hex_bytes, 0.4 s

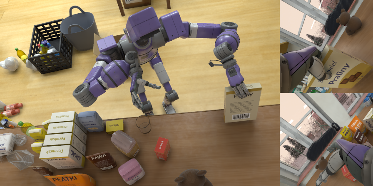R -143 931 577, 74 16 -65, -67 9 -74, 96, tips 15 -12 123, 21 106 124, 4 106 125, -13 107 122. L 282 1082 640, 45 82 -35, 7 36 93, 31, tips 16 -25 124, 21 -70 126, 4 -71 125, -13 -71 121. Camera 1303, -17 83 54, 98 20 0

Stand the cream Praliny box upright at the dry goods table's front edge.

80080080080080080000080080080080080080080080080080080080078B79F8575E883E926D65800800800800800800800800800800800800
